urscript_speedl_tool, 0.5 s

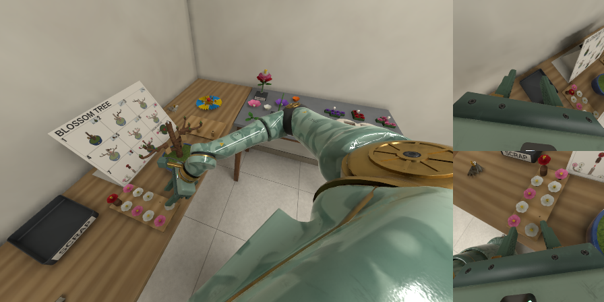R -199 490 232, -63 74 -21, -31 0 95, 47. L -670 250 52, -32 67 67, 90 0 43, 50. Base. Head -40 48. Camera 591, 0 75 67, 100 0 0

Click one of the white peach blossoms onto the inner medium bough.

speedl(in_tool([-0.014, -0.004, 0.023, 0.00, 0.03, -0.01]), a=5) # right
rq_move(146) # right
speedl(in_tool([0.000, 0.000, 0.000, 0.00, 0.00, 0.00]), a=5) # left
rq_move(139) # left
set_base([0.000, 0.000, 0.000])
set_head([0.00, 0.00])
